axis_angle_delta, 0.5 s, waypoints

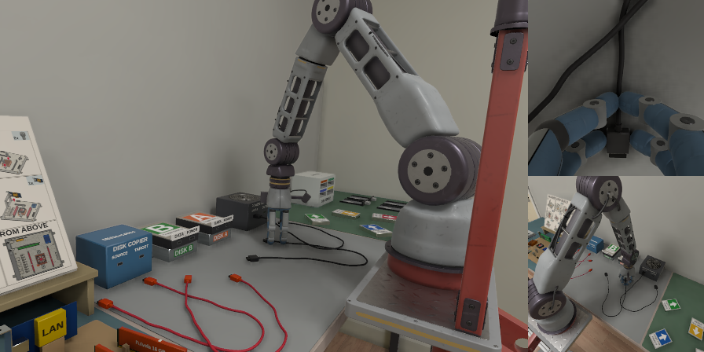R 705 -145 16, -1 -1 -100, -55 84 -1, 0, tips 18 -4 149, 18 10 148, -18 20 147, -18 -17 147. Base. Camera 235 745 346, 50 -85 -15, -85 -52 6

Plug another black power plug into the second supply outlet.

position: 0.5 -1.2 3.1; rotation: 0.01 0.08 -1.00 7.5; thumb: 0.0 2.8 -1.8; index: 0.0 -3.9 -2.6; middle: 0.0 -3.6 -1.9; ring: 0.0 3.6 -2.0
